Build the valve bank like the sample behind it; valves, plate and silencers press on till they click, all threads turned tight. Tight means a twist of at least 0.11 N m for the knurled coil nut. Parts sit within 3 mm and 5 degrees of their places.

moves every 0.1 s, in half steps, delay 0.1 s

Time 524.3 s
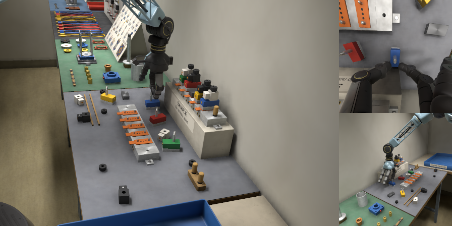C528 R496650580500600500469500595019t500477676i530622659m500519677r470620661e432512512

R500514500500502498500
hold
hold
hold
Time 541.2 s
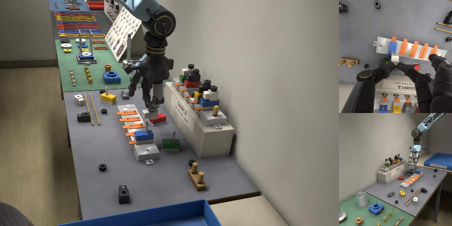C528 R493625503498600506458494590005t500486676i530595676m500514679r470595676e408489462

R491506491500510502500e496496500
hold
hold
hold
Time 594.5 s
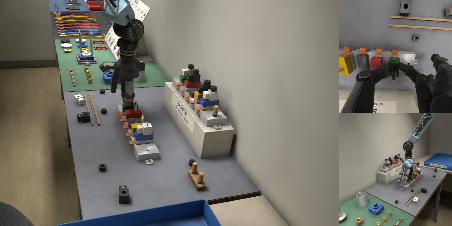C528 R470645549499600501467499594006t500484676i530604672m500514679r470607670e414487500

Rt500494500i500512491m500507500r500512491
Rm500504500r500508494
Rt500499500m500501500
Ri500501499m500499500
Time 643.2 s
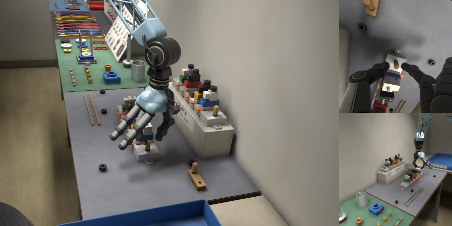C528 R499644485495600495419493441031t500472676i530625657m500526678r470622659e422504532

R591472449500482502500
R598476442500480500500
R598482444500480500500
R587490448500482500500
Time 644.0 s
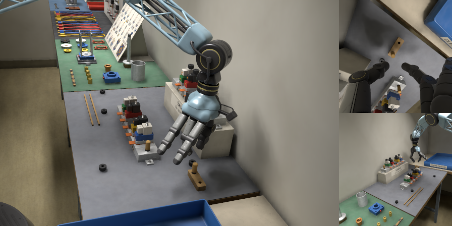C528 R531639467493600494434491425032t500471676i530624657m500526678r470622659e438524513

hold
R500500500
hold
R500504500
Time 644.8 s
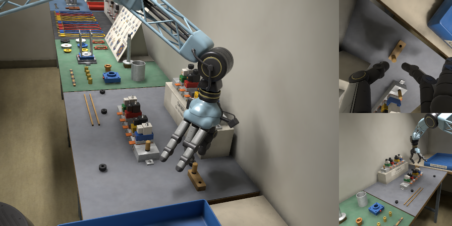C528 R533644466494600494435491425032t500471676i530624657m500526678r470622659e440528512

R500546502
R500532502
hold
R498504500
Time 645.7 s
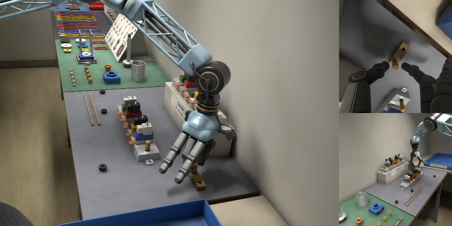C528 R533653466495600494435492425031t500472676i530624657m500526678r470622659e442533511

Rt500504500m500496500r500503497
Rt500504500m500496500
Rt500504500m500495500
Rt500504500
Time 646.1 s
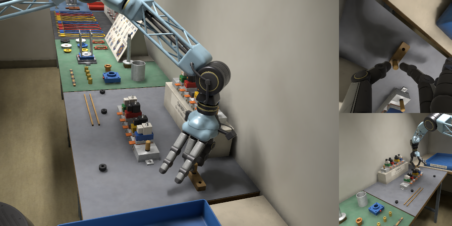C528 R533653466495600494435492425020t500477676i530624657m500520678r470621660e442533511

Rt500504500m500495500
Rt500504500m500495500
Rt500508497i500499500m500487495r500503497
Rt500522489i500496503m500466481r500500499
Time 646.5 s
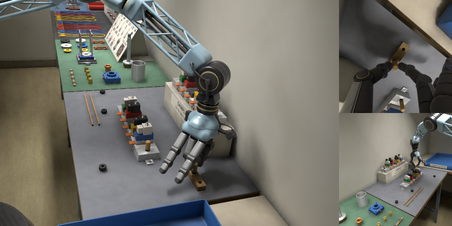C528 R533653466495600494435492425012t500480676i530624657m500516679r470621661e442533511

Rt500535479i500493505m500449463r500497503
Rt500537478i500494505m500447460r500494504
Ri500495503m500447460r500494504
Ri500497502r500493505
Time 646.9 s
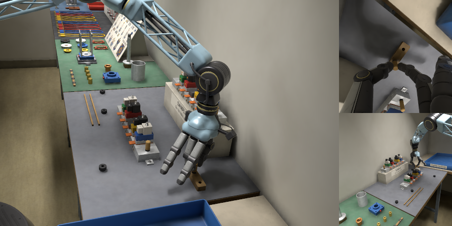C528 R533653466495600494435492425008t500483674i530613667m500514677r470614666e442533511

Ri500497502r500492505
Ri500493504r500492505
R500496500i500494504r500493504
R500482500i500495503r500494504
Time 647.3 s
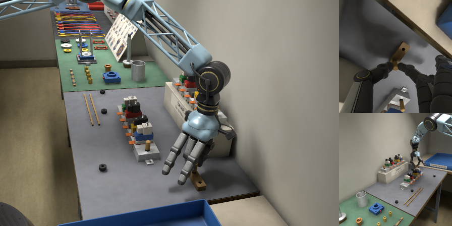C528 R533653466495600494435492425008t500483674i530606671m500514677r470605671e442533511

R498466504500498500500i500496502r500495503
R488456519500488500500
R475452537500476500500i500497501r500499500
R460450562500458500500i500497502m500446460
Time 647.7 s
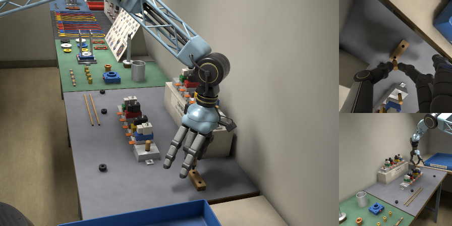C528 R532646469495600493439492421008t500483674i530601674m500514677r470600675e440528513

R448452578498444500500i500496502r500499500
R440456593498436500500r500497501
R435458601500432502500
R433460602500428502500i500499500r500497501
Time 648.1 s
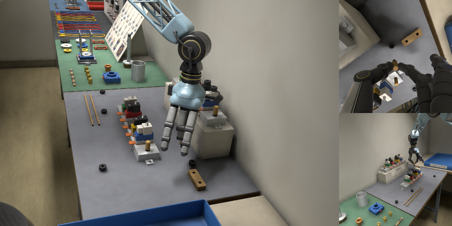C528 R521637485499600492475492404008t500483674i530597676m500514677r470597675e430511522

R433462602500428502500
R433464603500428502500i500498500r500498501
R433466603500428502500
R431470602500428502500
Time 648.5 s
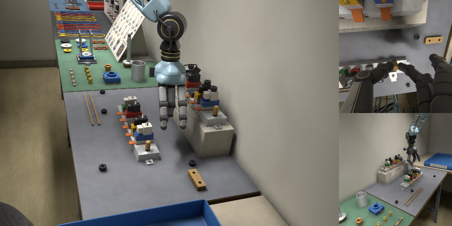C528 R507630507503600492527491404008t500483674i530595676m500514677r470595676e415494528

R431472604500428502500
R431476604500428502500
R431478604502426502500
R431482604502426502500
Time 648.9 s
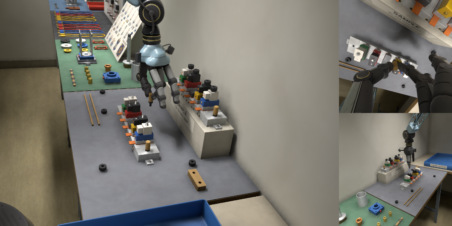C528 R492624528507600493572491431008t500483674i530595676m500514677r470594677e402482531

R430488606500426502500
R430500606500426502500
R433514603502428500500
R441540589502438500500
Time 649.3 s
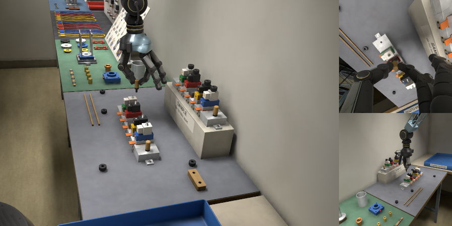C528 R478623550509600497597491478008t500483674i530595676m500514677r470594677e392475531

R453566571500450502500
R475584541500472502500
R492584513
R500566498502500500500
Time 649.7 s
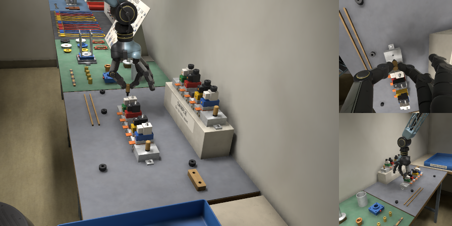C528 R470637562508600500599492508008t500483674i530595676m500514677r470594677e394478535

R500546498
R500522500
hold
hold
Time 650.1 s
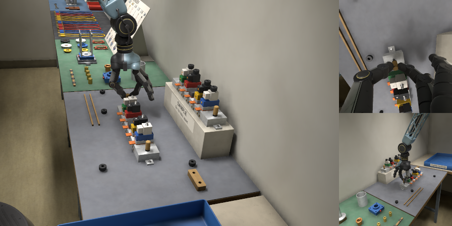C528 R470645562508600500599492508008t500483674i530595676m500514677r470594677e400483538

hold
R500500500
R500504498502500502500
R500508498503500504500
R500512496
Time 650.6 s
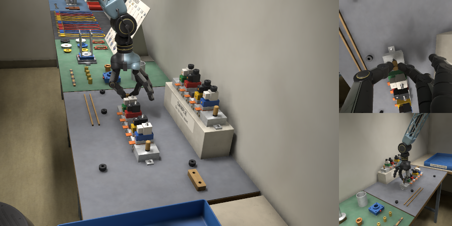C528 R470645562508600501599492507008t500483674i530595676m500514677r470594677e401483537

R500512498
R498512500
R500512500
R500512500
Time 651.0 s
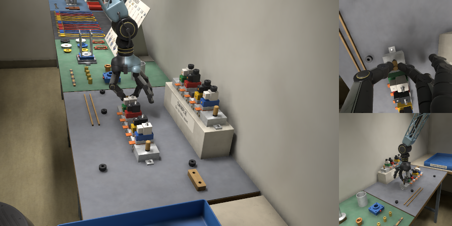C528 R470648562506600502600493507008t500483674i530595676m500514677r470594677e403485536

R500510500
R500510500
R500508500
R500508500
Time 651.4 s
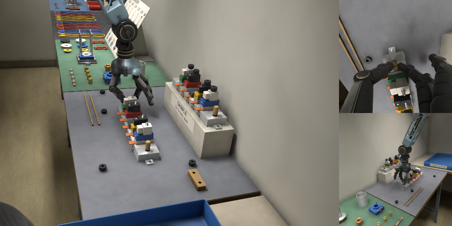C528 R470650562506600502600494507008t500483674i530595676m500514677r470594677e404486537

R500508500
R500512500
R500516500
R500518500
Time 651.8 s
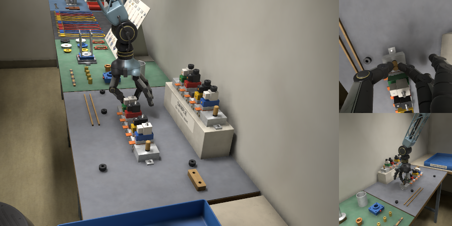C528 R470651562507600502600493507008t500484674i530595676m500515677r470594677e405486537

R500520500
R502522500
R502526500
R502530500
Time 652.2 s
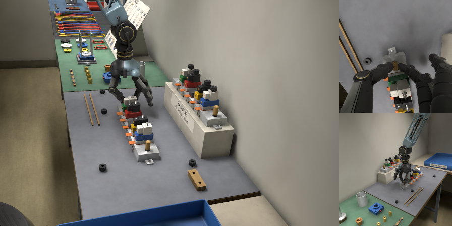C528 R469651562507600502599493507008t500483674i530595676m500514676r470594677e405487537

R502502500
hold
hold
hold
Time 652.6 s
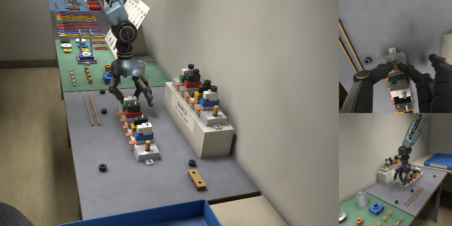C528 R469651562507600502600493507008t500483674i530595676m500514677r470594677e404487537

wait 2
R502498498
R502494498
R502492498
hold
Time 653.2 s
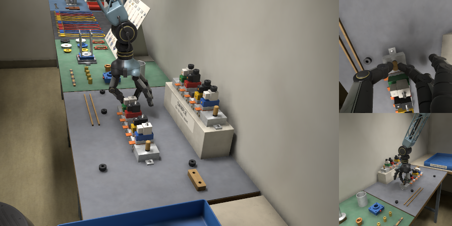C528 R470651562506600502600493507008t500483674i530595676m500514677r470594677e404486537

hold
R500500500
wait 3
Rt500523489m500464480
Rt500504499m500493498
Rt500499500m500499500
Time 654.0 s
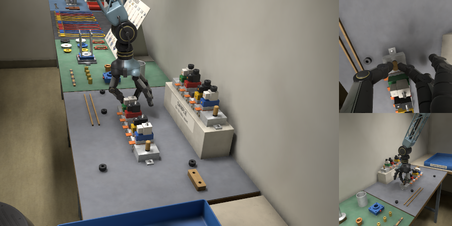C528 R469651562507600502600493507008t500483674i530595676m500514677r470594677e404486537

Rm500500499
Rt500500499m500500499
Rt500500499
Rt500497500i500502499m500503500r500502499
Rt500497500
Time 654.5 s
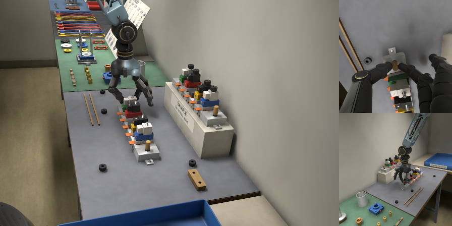C528 R470651562506600502600493507014t500480674i530595676m500517677r470594677e404486537

hold
Ri500511494m500503500r500512494
Rt500499501i500519489r500517491
Rt500499501i500517490m500502501r500516490
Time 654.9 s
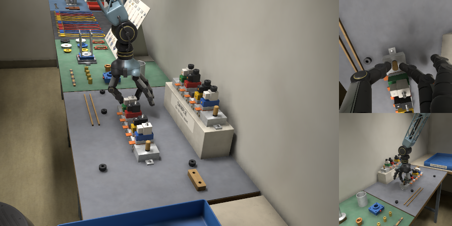C528 R470651562506600502600493507020t500477674i530602672m500520677r470602673e405486537

Rt500499501i500512492m500502501r500514490
Rt500499501i500509493r500512490
Ri500508494r500510492
R500492500
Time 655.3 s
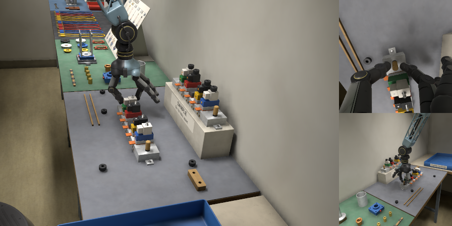C528 R470651562506600502600493507023t500476676i530619661m500522678r470620661e405486537

R498478498500498500500i500504497
R494464497500490500500
R482462496500470500500
R468470496498450502500
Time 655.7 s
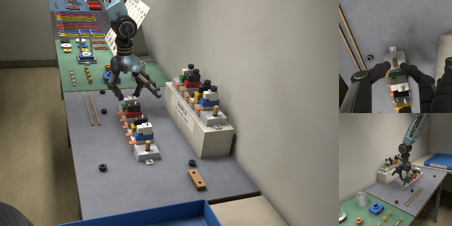C528 R469646562507600502599493512023t500475676i530624657m500522678r470624657e402484535

R452482494498428502500
R444490493498414504500
R441498491498408504500
R445504491498412502500
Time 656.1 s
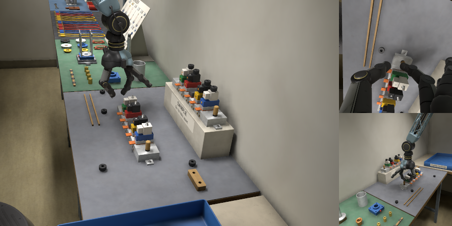C528 R459642560504600503579495561023t500476676i530624657m500522678r470624657e399479527

R450510494498424502500
R460514495498440502500
R474518497500458502500
R484516498500476502500
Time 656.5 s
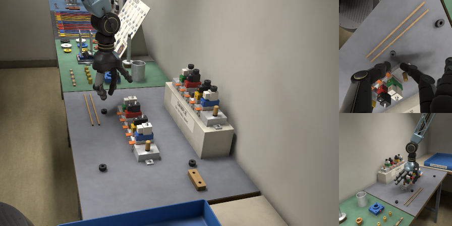C528 R449644559502600503538497592023t500476676i530624657m500522678r470624657e400477520

R492508499500490500500
R498502502500498500500
hold
hold
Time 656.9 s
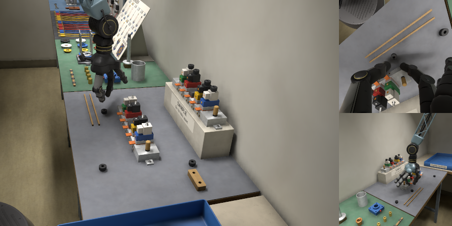C528 R448646559501600503531497595023t500476676i530624657m500522678r470624657e401478519

R500508500t500503500m500497500
R498516500t500505500m500495500
R498520500t500505500m500495500
R498520498t500505499m500493498
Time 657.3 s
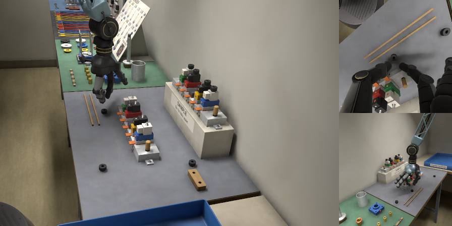C528 R448648559501600503531497595017t500479676i530624657m500519678r470624657e402479520

R498520498t500515494i500495505m500478491r500495505
R500520500t500503499i500501500m500496499r500499500
R500518502t500498502m500506503r500501499
R498518500t500495502
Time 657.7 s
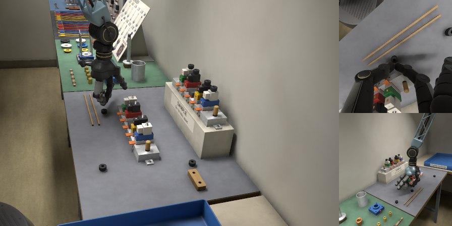C528 R448652559501600503532497595000t500486674i530623658m500509675r470622659e405481521

R498520500
R500520500
R500520500
R500518500
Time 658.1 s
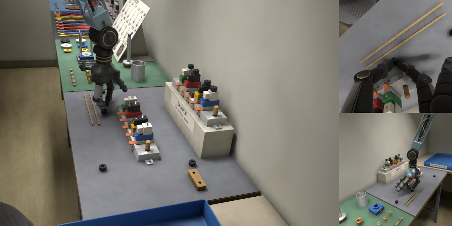C528 R447656559501600503532497595011t500482676i530624658m500516678r470625657e407484523

R500512500
R500504500
hold
hold
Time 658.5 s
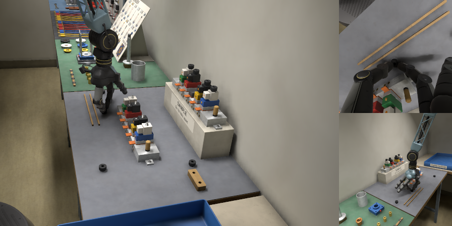C528 R447658559501600503532497595011t500482676i530623658m500516678r470625657e408485524

hold
hold
Rt500501500m500498500
Rt500504500m500495500
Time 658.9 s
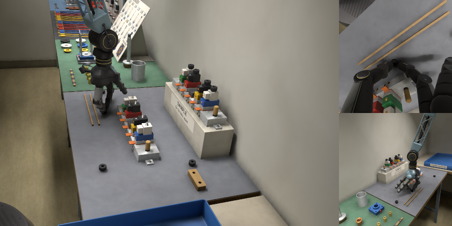C528 R447658559501600503532497595011t500482676i530623658m500516678r470625657e408485524

Rm500495500
Rt500504501m500495500
Rt500504500m500494499
Rt500505500m500495500
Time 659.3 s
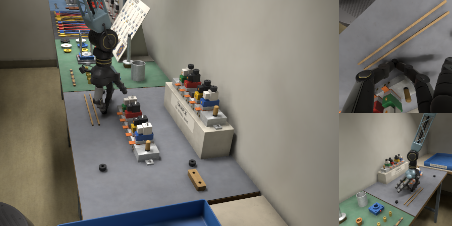C528 R447658559501600503532497595003t500485676i530623658m500511678r470625657e408485524

Rt500505500m500499500
Rt500506497i500499500m500490495r500498502
Rt500512494i500496503m500479489r500493506
Rt500517490i500493506m500470483r500493506
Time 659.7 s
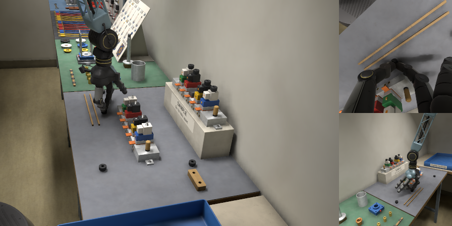C528 R447658559501600503532497595000t500488676i530621660m500510679r470624658e408485524

Ri500494505r500492506
Rt500518491i500495504m500471484r500492506
Ri500495504r500492506
Rr500492505
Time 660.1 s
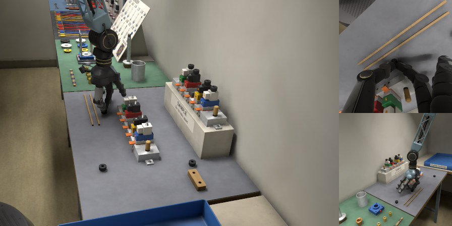C528 R447658559501600503532497595000t500487676i530612667m500510679r470613666e408485524

Ri500497502r500492505
R500498500r500492505
R500486500r500492505
R502468498502496500500
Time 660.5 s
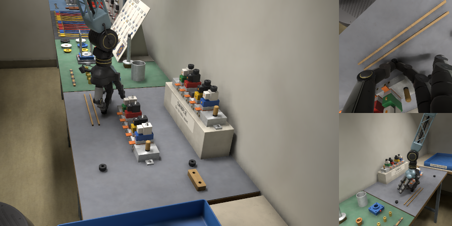C528 R447658559501600503532497595000t500487676i530607671m500510679r470604672e408485524

R506450497502482500500
R515438494500466500500
R527434491500440500500
R536436488500418500500
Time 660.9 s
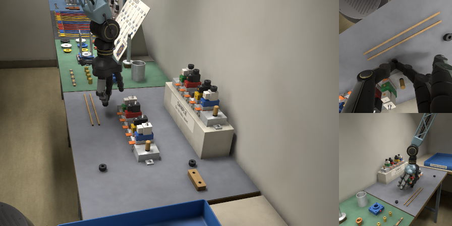C528 R449647558501600504515496599000t500487676i530606671m500510679r470599675e404480518

R540446485500408500500
R538454487500406500500
R538464489500406500500
R538468487500406500500
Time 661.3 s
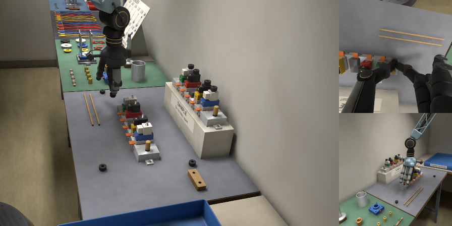C528 R457636556498600503451497587000t500487676i530606671m500510679r470599675e405479502

R540472489500408500500
R538476489500408500500
R538480489500406500500
R538482487502406500500
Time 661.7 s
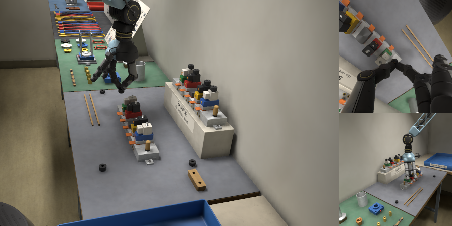C528 R465631553497600501407496538000t500487676i530606671m500510679r470599675e409483490

R538484487502406500500
R536490488500412498500
R531494490500422498500
R523500495500442498500
